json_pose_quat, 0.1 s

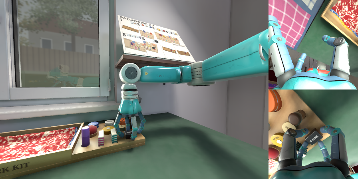R 425 -233 817, 0 -2 -100, -96 28 -1, 41, tips 0 -27 123, 33 0 123, 0 28 123, -30 0 123. L 441 251 968, 0 1 -100, 88 -47 0, 67, tips 0 40 124, 96 0 109, 0 -40 123, -96 0 109. Base. Head -36 2. Camera 152 -53 988, 81 -59 -4, -59 -81 0
{"right": {"position": [0.425, -0.233, 0.817], "rotation": [0.005, 0.600, -0.800, 0.008], "gripper": 0.041, "thumb": [0.000, -0.027, 0.123], "index": [0.033, 0.000, 0.123], "middle": [0.000, 0.028, 0.123], "ring": [-0.030, 0.000, 0.123]}, "left": {"position": [0.441, 0.251, 0.968], "rotation": [0.002, -0.857, -0.516, -0.003], "gripper": 0.067, "thumb": [0.000, 0.040, 0.124], "index": [0.096, 0.000, 0.109], "middle": [0.000, -0.040, 0.123], "ring": [-0.096, 0.000, 0.109]}, "base": [0.000, 0.000, 0.000], "head": [-0.627, 0.035]}

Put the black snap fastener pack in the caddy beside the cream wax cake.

{"right": {"position": [0.425, -0.233, 0.825], "gripper": 0.042, "ring": [-0.030, 0.000, 0.122]}, "left": {"gripper": 0.066, "ring": [-0.096, 0.000, 0.108]}}
